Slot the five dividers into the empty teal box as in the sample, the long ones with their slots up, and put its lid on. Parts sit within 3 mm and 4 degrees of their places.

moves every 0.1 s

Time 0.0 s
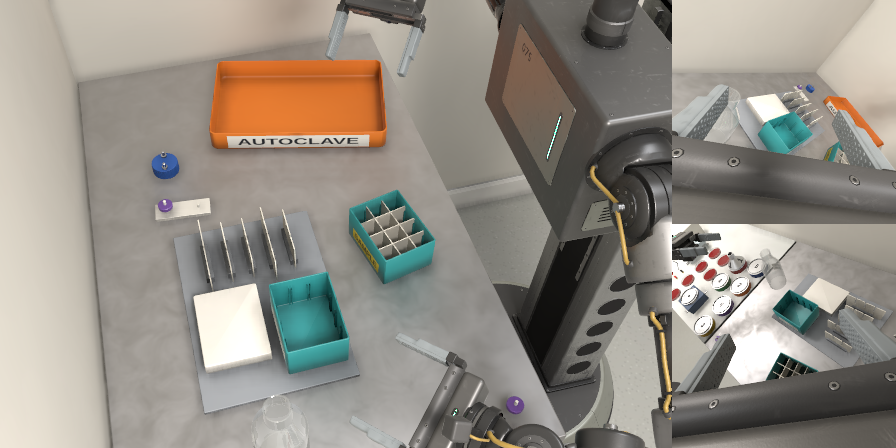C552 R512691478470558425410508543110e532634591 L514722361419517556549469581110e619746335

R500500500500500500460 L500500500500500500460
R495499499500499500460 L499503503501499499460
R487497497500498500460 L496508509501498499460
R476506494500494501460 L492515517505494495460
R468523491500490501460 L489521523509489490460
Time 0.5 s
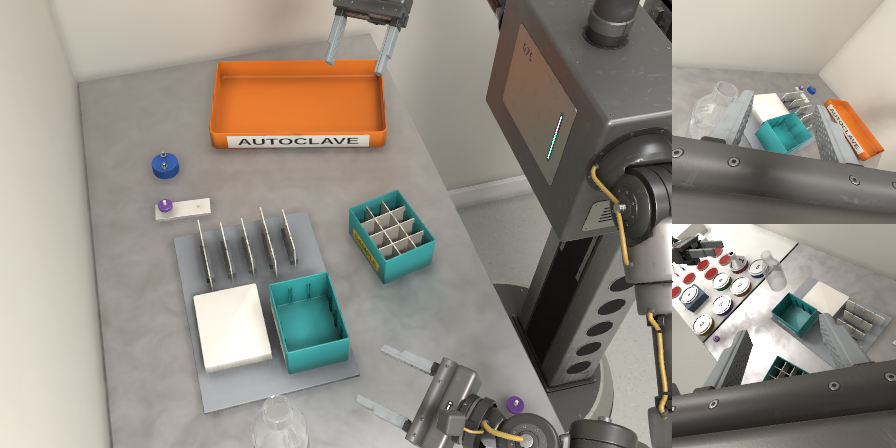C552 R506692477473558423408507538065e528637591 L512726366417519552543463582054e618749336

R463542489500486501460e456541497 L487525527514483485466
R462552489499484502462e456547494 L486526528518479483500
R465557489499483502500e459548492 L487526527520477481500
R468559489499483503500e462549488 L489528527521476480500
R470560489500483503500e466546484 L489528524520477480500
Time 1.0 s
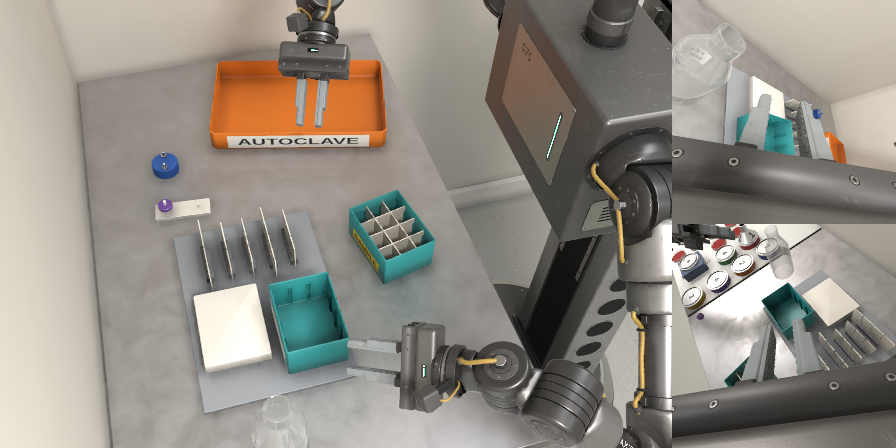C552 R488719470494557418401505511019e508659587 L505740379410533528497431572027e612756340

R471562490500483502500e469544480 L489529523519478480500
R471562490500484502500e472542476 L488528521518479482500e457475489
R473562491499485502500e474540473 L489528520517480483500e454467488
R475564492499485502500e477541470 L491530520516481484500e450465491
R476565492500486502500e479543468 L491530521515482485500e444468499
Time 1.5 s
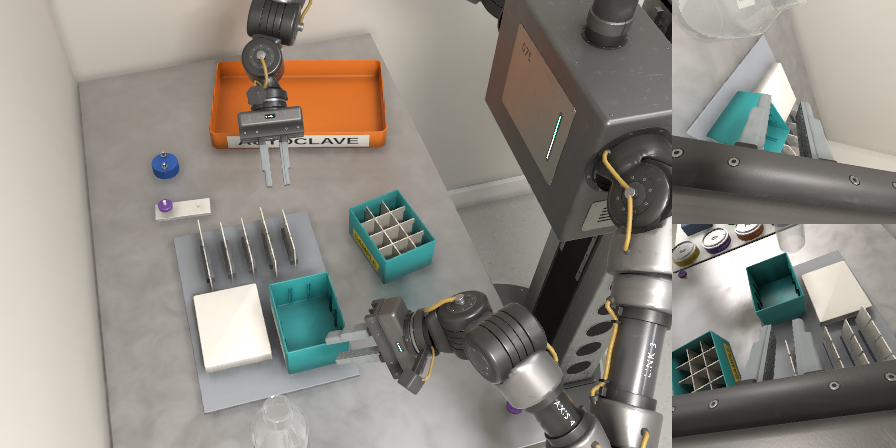C552 R476747466513557419401502486019e494680575 L500752389415551511458420544027e590744336

R480562494500488502500e484548472 L490530522513485486500e445473506
R486555495500492501500 L490527521510488489500e453479510
R493546498500496501500 L493523519507492492500e465484509
R497532499 L495517516505495495500e477490507
R500518500500500501500 L498511510e488494504
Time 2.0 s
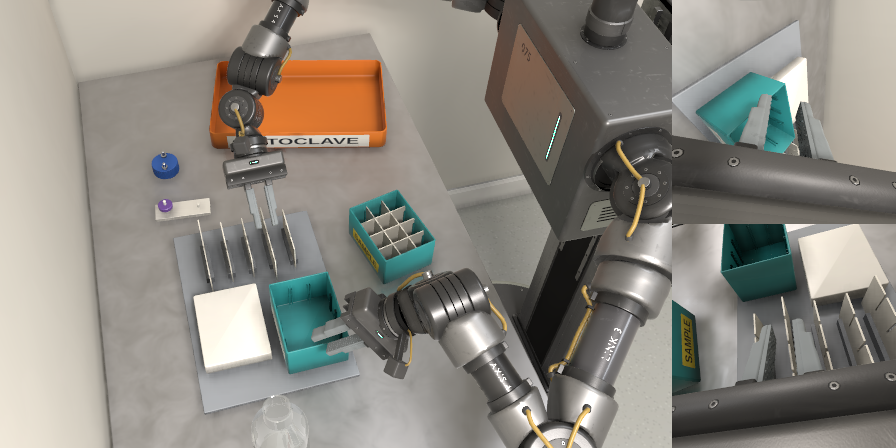C552 R469773464523557421404500473019e489698564 L495765399422563505440423521027e570735339

R500507500
R500502500500500500500
L500500500
hold
R500499500
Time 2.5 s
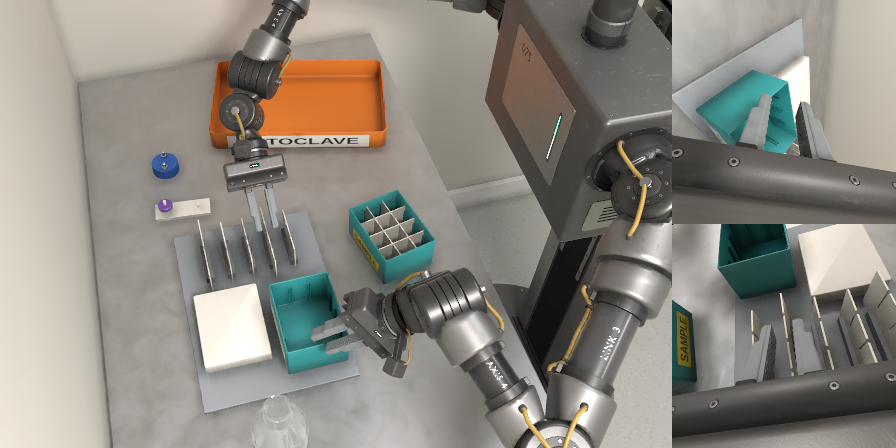C552 R469775464523557421404500473019e489700563 L495766400423563505439424521027e569735340

hold
hold
R500504500
R501510499
R501515499
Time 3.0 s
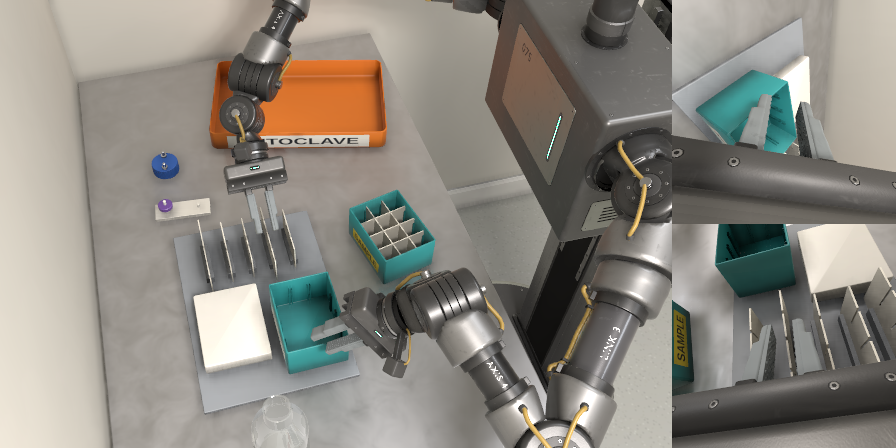C552 R469777464522557421404500473019e489701563 L495766400423563505439424521027e569735340

R501517499
R500513500
hold
hold
hold
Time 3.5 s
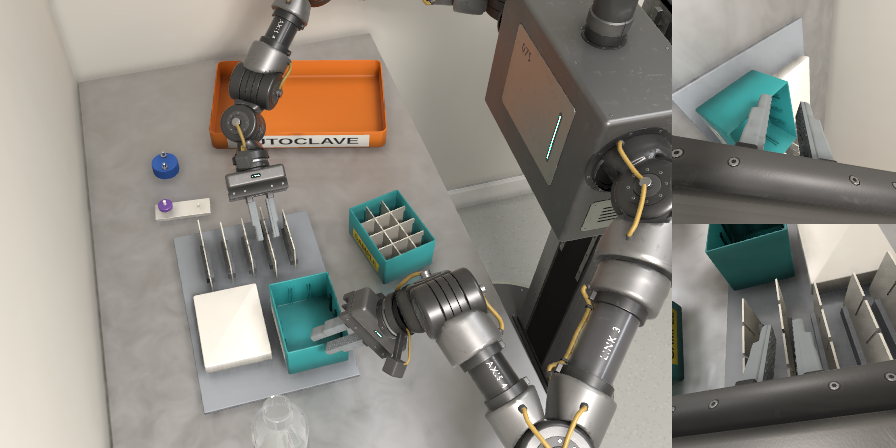C552 R469781464523557421404500473019e488705562 L495766400423563505439424521027e569735340

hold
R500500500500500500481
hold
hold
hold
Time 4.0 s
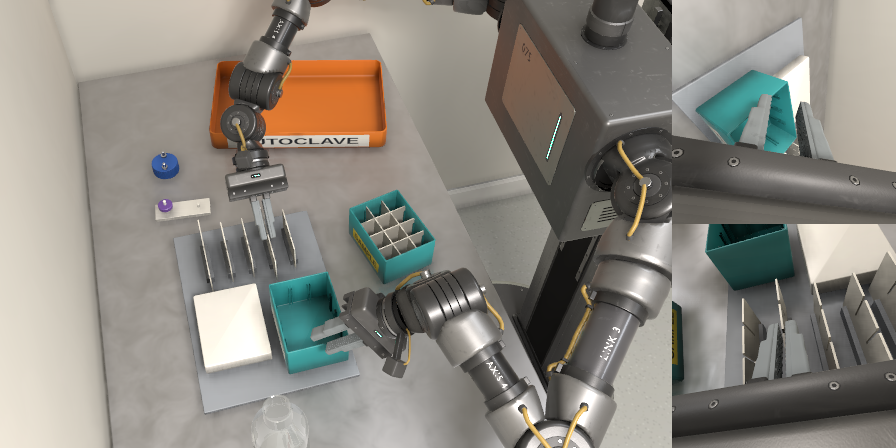C552 R469781464522557421404500473002e488705562 L495766400423563505439424521027e569735340

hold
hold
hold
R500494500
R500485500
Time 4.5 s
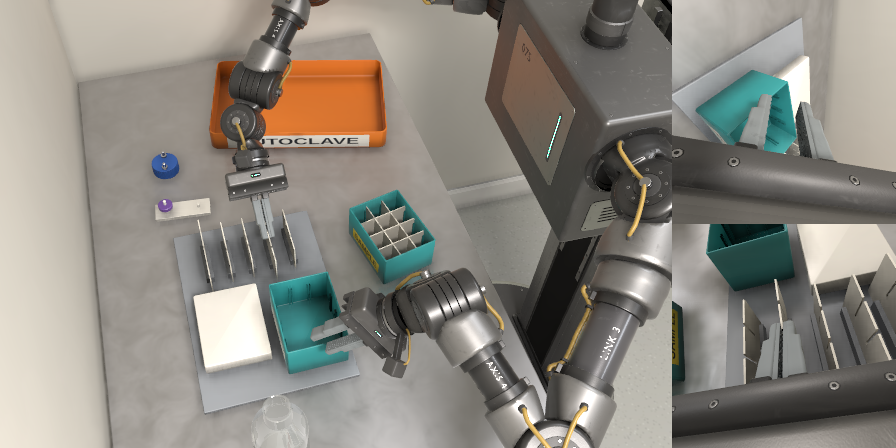C552 R469781464522557421404500473001e488704562 L495766400423563505439424521027e569735340

R500470500
R501457500
R503451497
R505454491
R512461477
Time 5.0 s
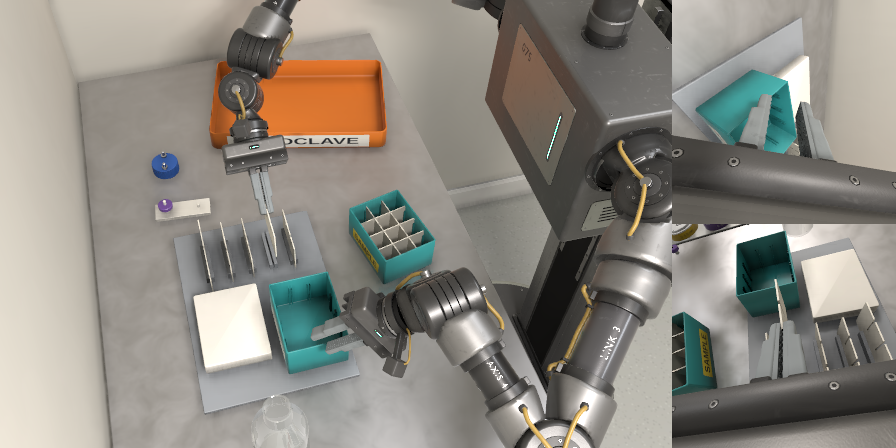C552 R470761462522557421404500473002e489692565 L495766400423563505439424521027e569735340

R521470461
R528478448e495487468
R531486443e495490461
R532493441
R532501442
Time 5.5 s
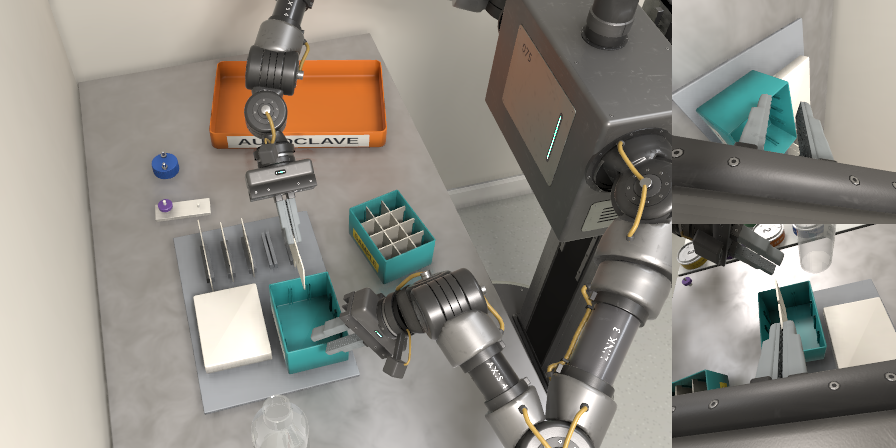C552 R485751435523557421404500472001e488686549 L495766400423563505439423520027e569735340

R529509448
R523519457
R514522473
R507522488
R501516499
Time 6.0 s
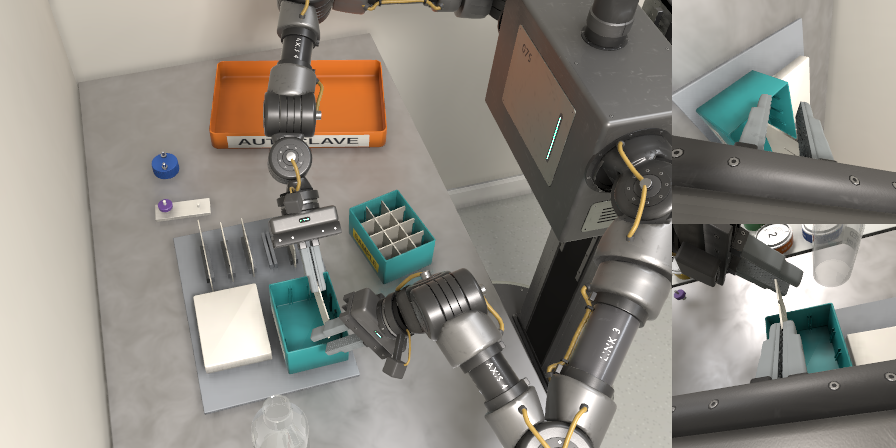C552 R494760420523557421404500473001e487693532 L495766400423563505439424520027e569735340

hold
hold
hold
hold
hold
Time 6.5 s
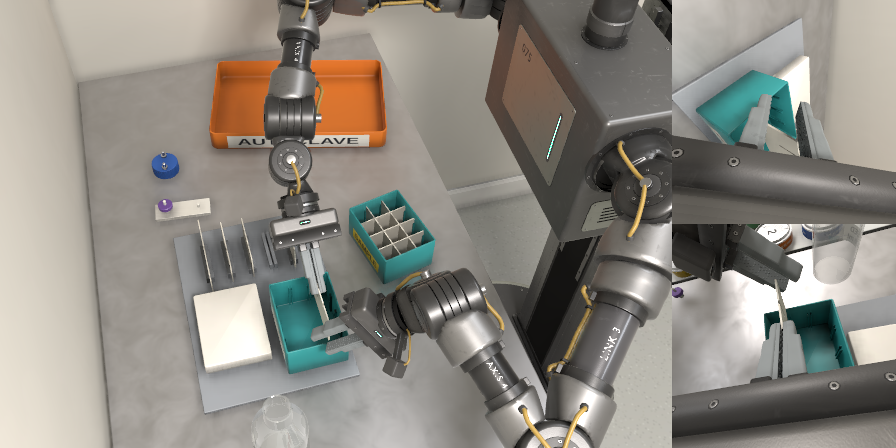C552 R494761420522557421404500473001e487695532 L495766400423563505439424520027e569735340

R500500500
R500501500500501500500
R499502500
R499504500
R499505500
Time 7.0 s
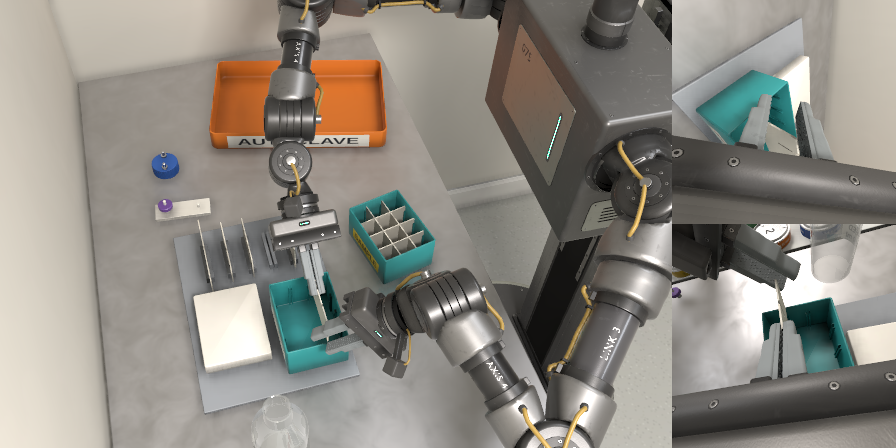C552 R494762420522557421404500474001e487695532 L495766400423563505439424521027e569735340

R500506500
R500506500
R501506500
R501506500
R500505500
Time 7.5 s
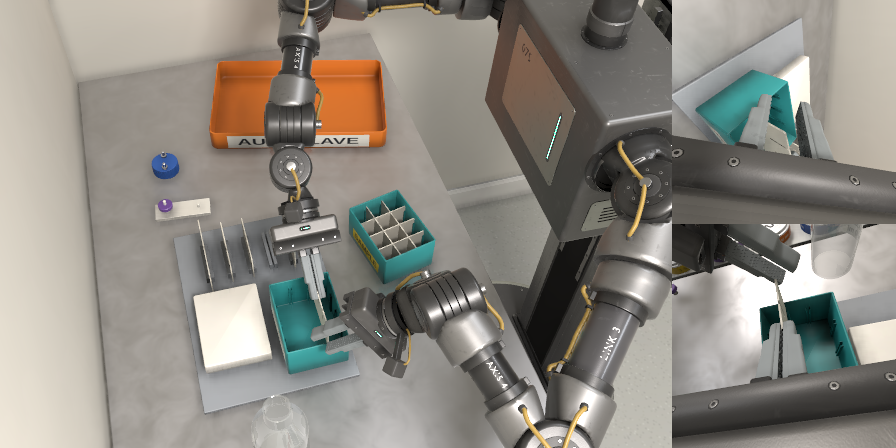C552 R494766420522557421404500474001e487698532 L495766400423563505439424521027e569735340

R500505500
R500505500
R500506501
R500506501
R500506500
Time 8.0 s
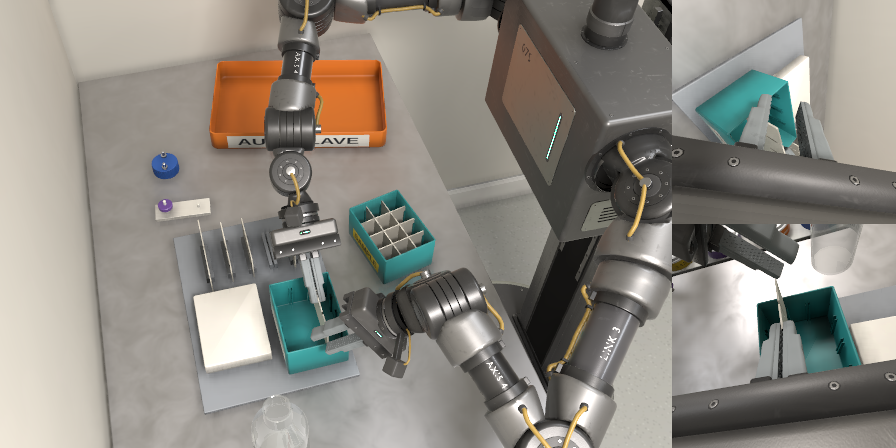C552 R494768420522557421404500473001e487700532 L495766400423563505439424521027e569735340

R500506500
R500506500
R500506501
R500506500
R500506500
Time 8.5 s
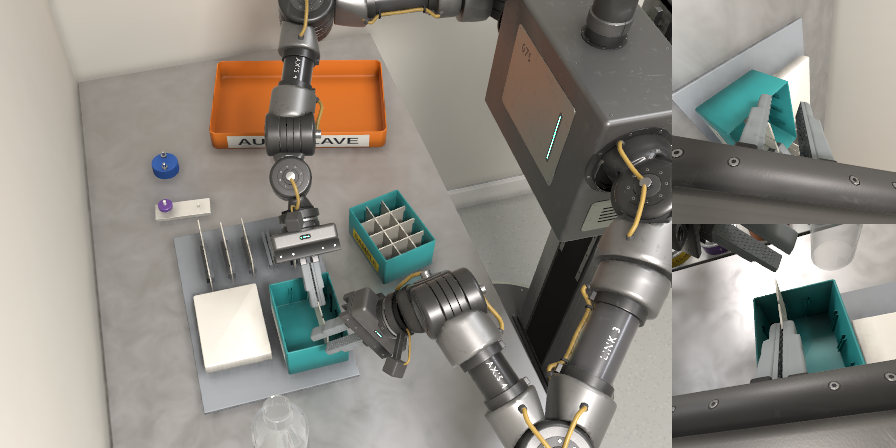C552 R494771420522557421404500474001e487702531 L495766400423563505439424521027e569735340

R500506500
R500505500e500502497
R500505500e500502497
R500505500e500503497
R501506501e500504498
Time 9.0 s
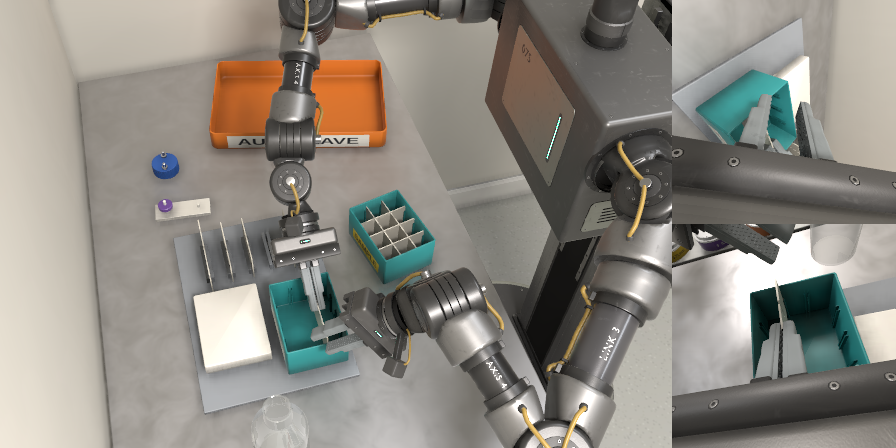C552 R493774420522557421404500473001e488703530 L495766400423563505439424520027e569735340

R501506501
R500506500
R500506500
R500505500
R500505500
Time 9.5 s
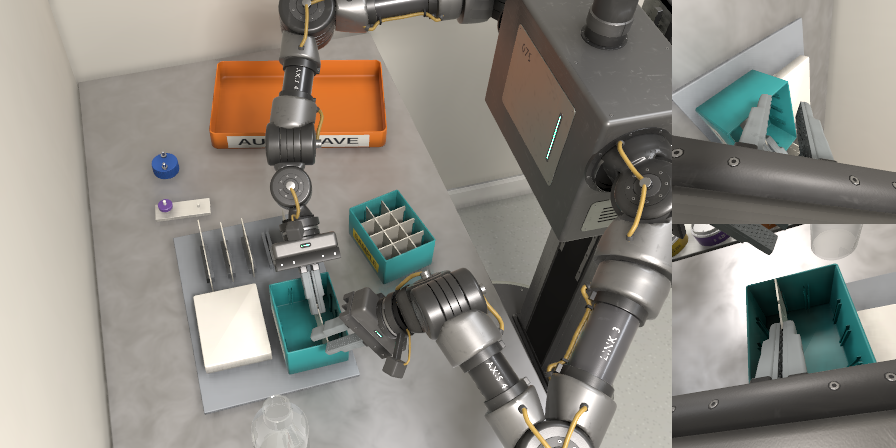C552 R494777420522557421404500474001e488705530 L495766400423563505439424521027e569735340

R500505500
R501506500
R501506500
R500506500
R500505500
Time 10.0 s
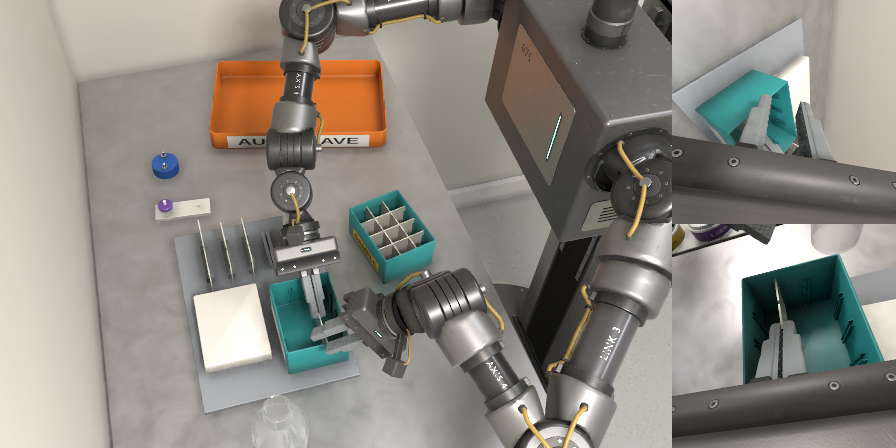C552 R494780420522557421404500474001e488708529 L495766400423563505439424521027e569735340

hold
R500501500
hold
hold
R500501500500500500518
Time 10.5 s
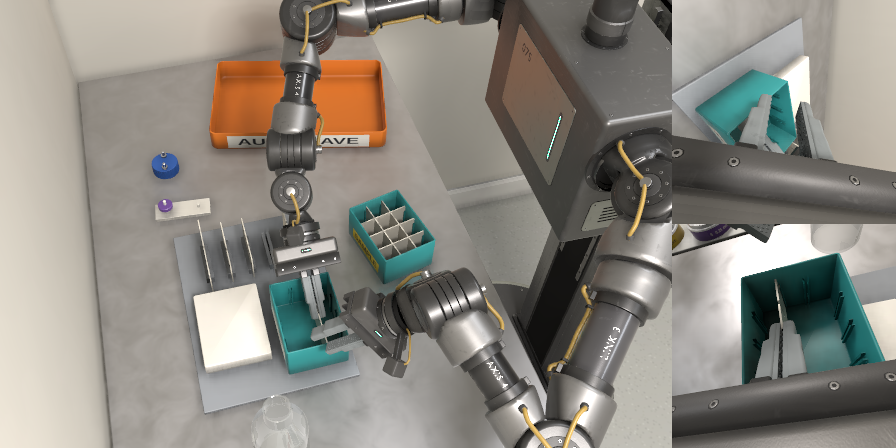C552 R494780420522557421404500474001e488708529 L495766400423563505439424521027e569735340

hold
hold
hold
hold
hold
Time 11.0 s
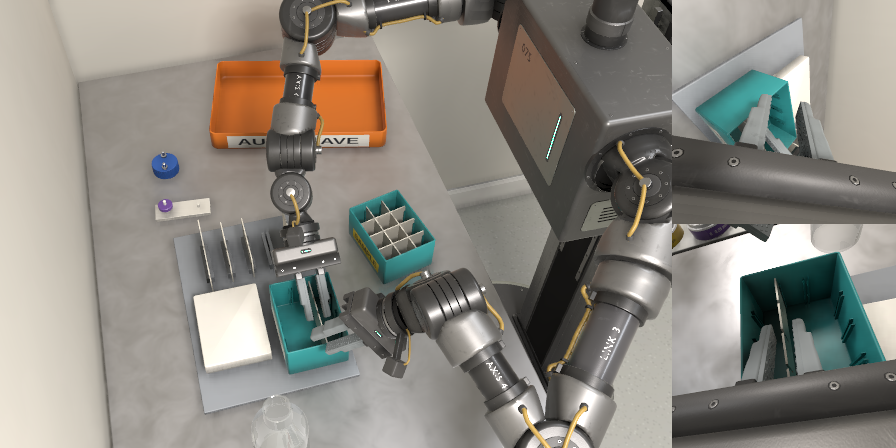C552 R494781420522557421404500473019e488708529 L495766400423563505439424521027e569735340

R500497501
R500488501
R499477501
R495466503
R488462508
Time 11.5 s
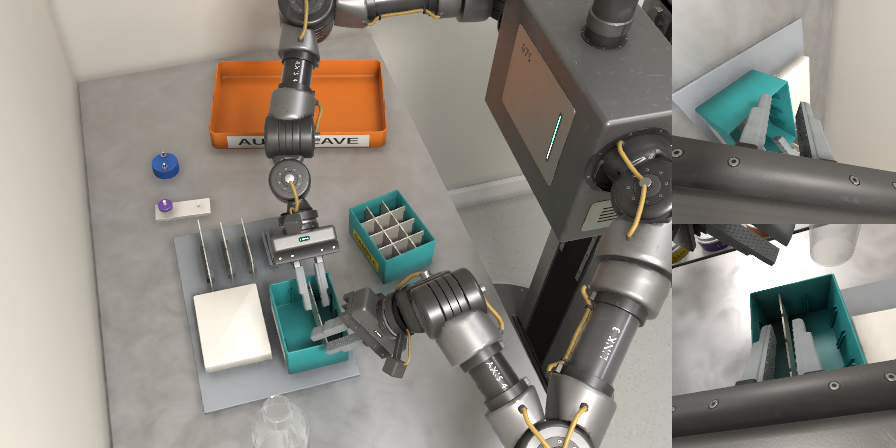C552 R492771421522557421404500474019e487703531 L495766400423563505439424521027e569735340

R471465520499500500500
R456474531
R444483539499500499500
R440489541
R440495542498500500500
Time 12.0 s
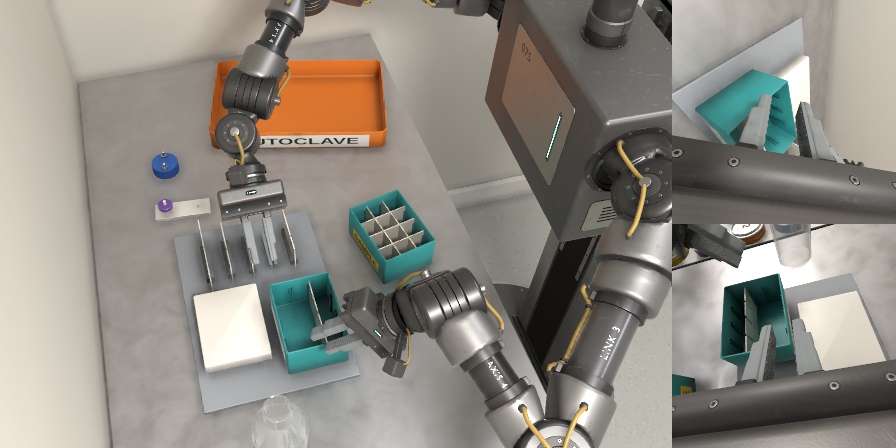C552 R468760437522556420404500474019e487696543 L495766400423563505439424521027e569735340

R441499541
R441506541499500500500
R444513538499500499500
R459523529
R474529518499500500500
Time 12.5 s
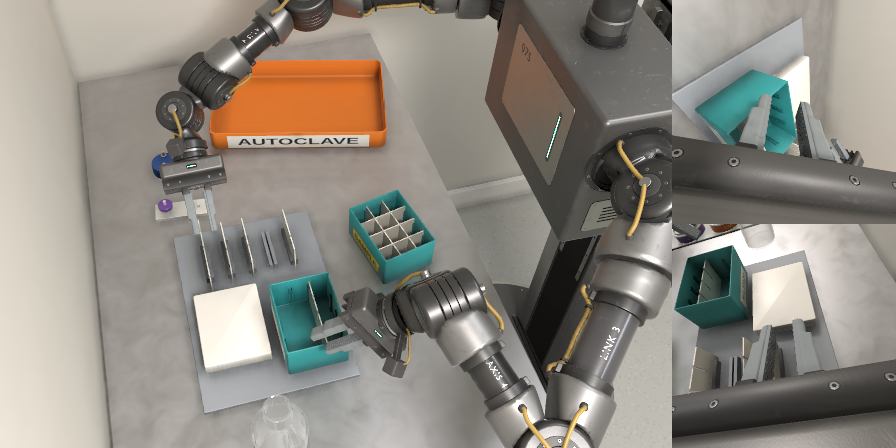C552 R442766455523554419404501473019e487704543 L495766400423563505439424521027e569735340

R489528507
R497524502
R500514500
hold
hold
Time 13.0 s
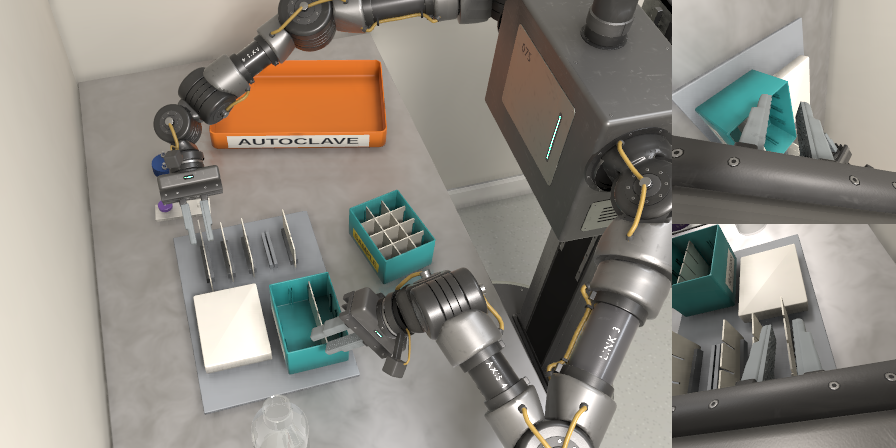C552 R440774456523553419404500473019e488713539 L495766400423563505439424521027e569735340

hold
hold
R500507500
R500514500
R501518500
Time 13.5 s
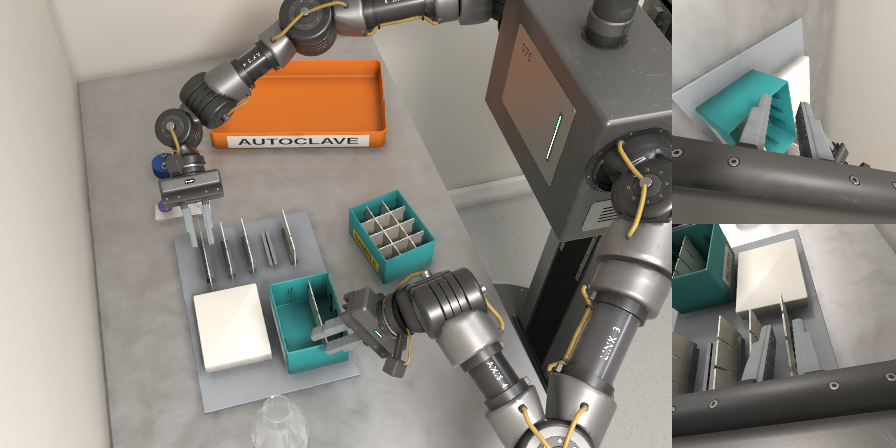C552 R440777456523553419404500473019e488715537 L495766400423563505439424521027e569735340

R500516500
R500511500
hold
hold
hold
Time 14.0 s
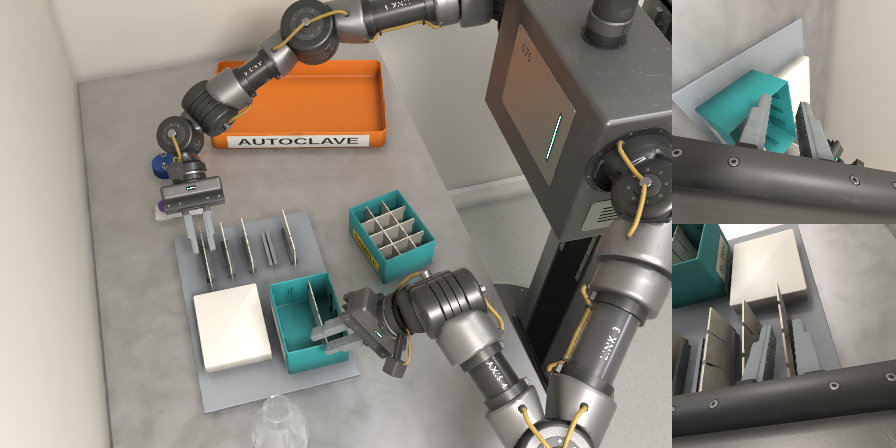C552 R440781456522553419404500473019e489718536 L495766400423563505439424521027e569735340

R500499500500500500481
hold
hold
hold
hold
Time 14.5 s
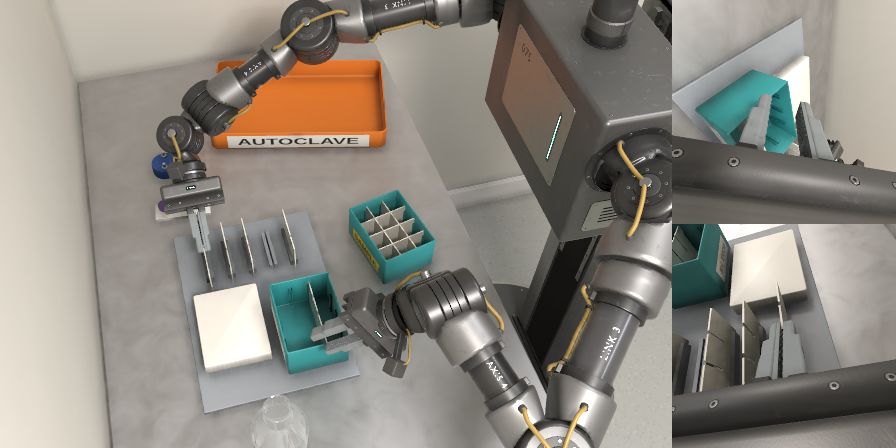C552 R440781455522553419404500473002e489718536 L495766400423563505439424521027e569735340

hold
R501494501
R501484501
R500469501
R500454500
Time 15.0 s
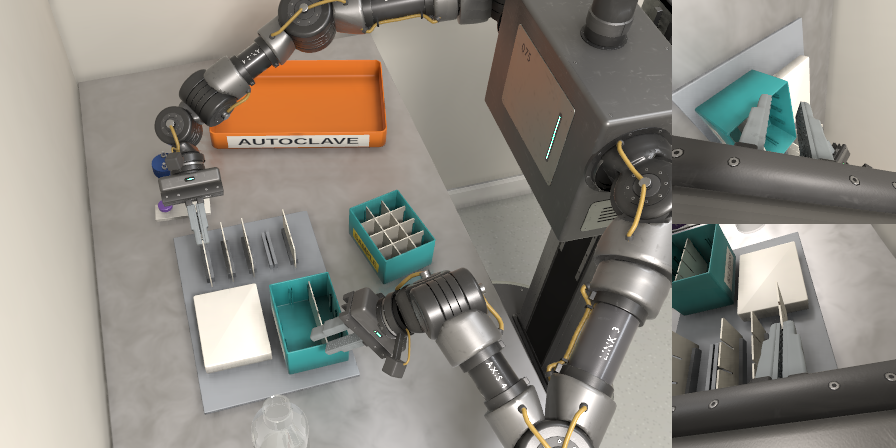C552 R440773456522553419404500474001e488713539 L495766400423563505439424521027e569735340

R504448496
R512453489
R526463478
R540471466
R551480457
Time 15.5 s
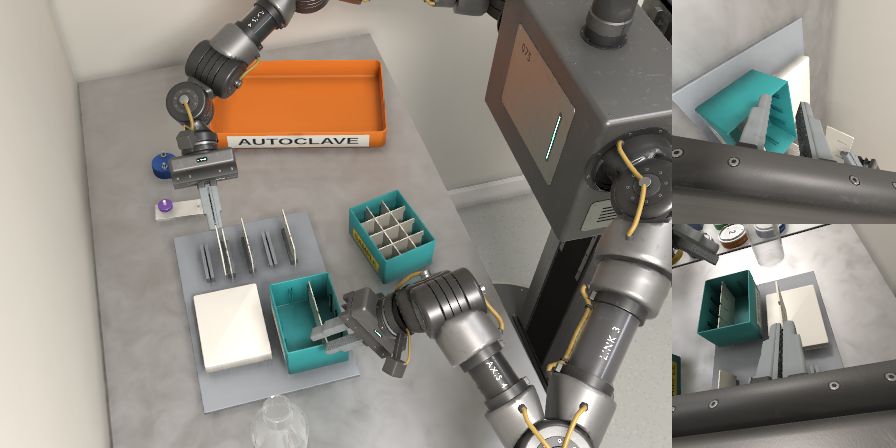C552 R452753445522554419404500474001e487696545 L495766400423563505439424521027e569735340

R554487454
R555493452e501488485
R555500452
R552508455 L500500500
R545517462
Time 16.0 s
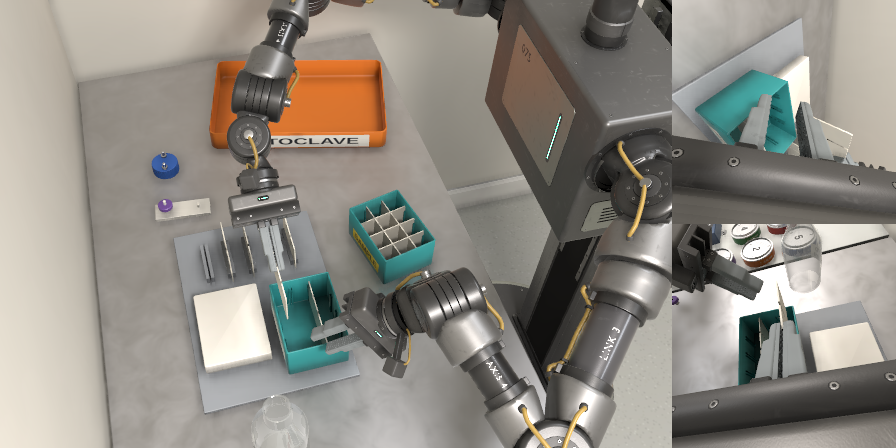C552 R479753423522554419404500473001e487691537 L495766400423563505439423520027e569735340

R531522474
R516523487
R504518497
hold
R500502501
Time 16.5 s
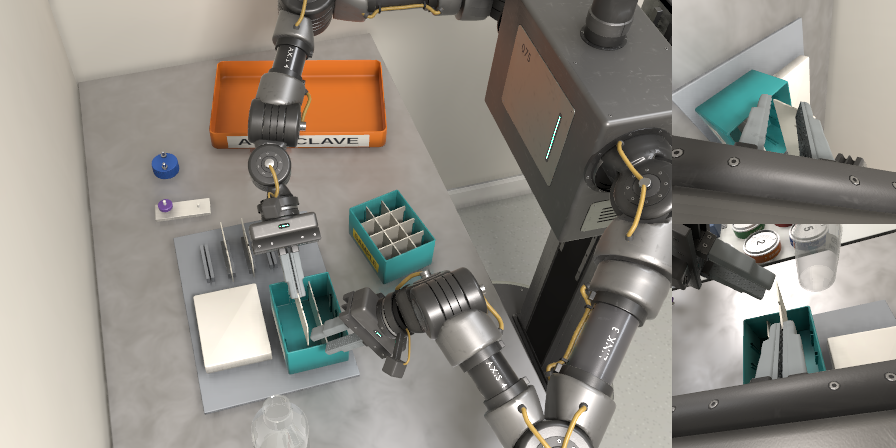C552 R486761418522553419404500473001e487698531 L495766400423563505439424521027e569735340

hold
hold
hold
R499501500
hold
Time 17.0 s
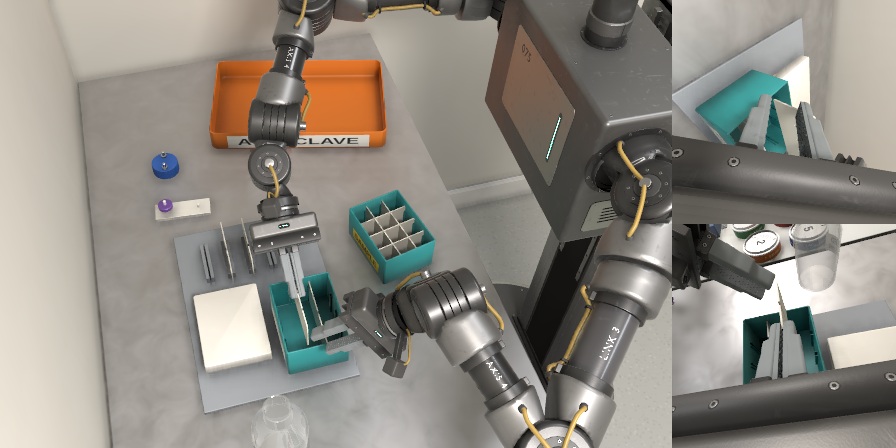C552 R485761418522554419404500473001e487698531 L495766400423563505439424521027e569735340

R500503499
R500504499
R500506500
R500506501
R501506501
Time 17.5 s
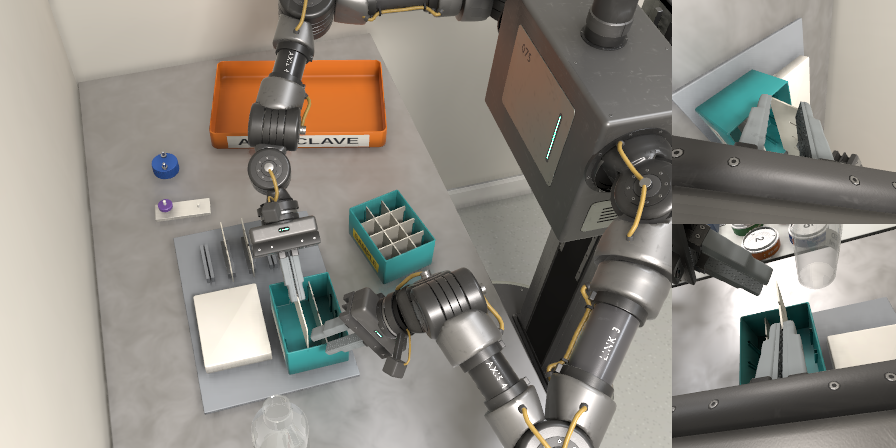C552 R485764418522553419404500473001e487700530 L495766400423563505439424521027e569735340

R500506500
R500506500
R500506500
R500505500
R500505500
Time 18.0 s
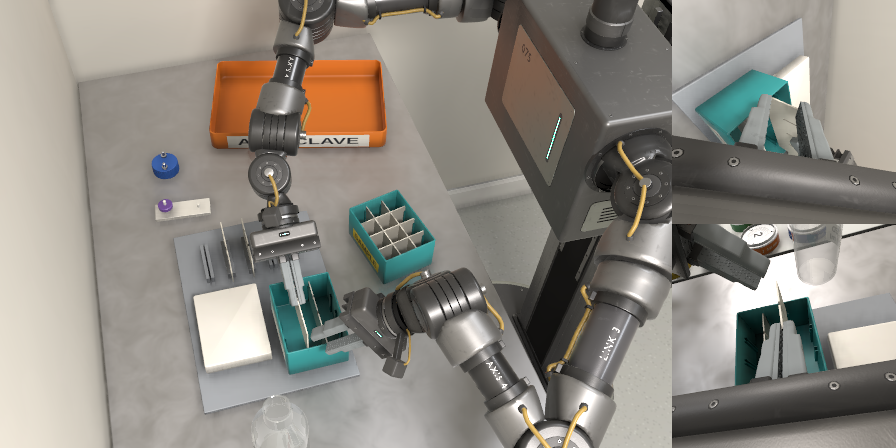C552 R485767418522553419404500473001e488702530 L495766400423563505439424521027e569735340

R500506500
R501506500
R501506500
R500506500
R500506500
